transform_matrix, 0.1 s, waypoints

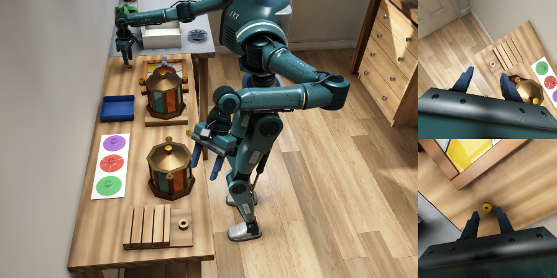R 592 -339 49, 0 0 -100, 31 95 0, 38. L 257 622 273, 29 31 -90, 73 -68 0, 60. Base. Camera 286 1304 1033, -4 -73 -69, -100 6 0
right matrix: -0.951 0.308 -0.002 0.592 0.308 0.951 -0.001 -0.339 0.002 -0.001 -1.000 0.049; gripper: 0.038
left matrix: 0.618 0.730 0.294 0.257 0.662 -0.684 0.308 0.622 0.425 0.004 -0.905 0.273; gripper: 0.060
base: 0.000 0.000 0.000

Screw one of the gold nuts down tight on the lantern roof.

right matrix: -0.967 0.254 0.001 0.590 0.254 0.967 -0.001 -0.340 -0.001 -0.001 -1.000 0.024; gripper: 0.039
left matrix: 0.624 0.726 0.291 0.258 0.659 -0.688 0.304 0.622 0.421 0.002 -0.907 0.274
base: 0.001 -0.001 0.000
